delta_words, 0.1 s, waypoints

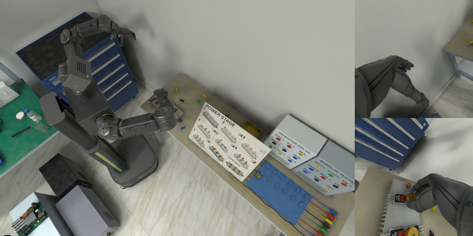R -206 1141 765, 1 100 -1, -31 1 95, 18, tips 13 25 104, 18 56 105, 3 55 106, -11 50 102, -23 52 92. L -390 898 1077, 0 100 0, -84 0 -55, 81, tips 13 10 103, 18 -89 104, 3 -90 105, -11 -90 102, -24 -88 86. Base. Camera 1211, -6 88 47, 100 7 0

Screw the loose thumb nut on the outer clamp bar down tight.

R left 2 cw 24 close 14t501516495i499489497m500492497r500500500l500500500 L down 1 away 1 tipaway 0 B500500500
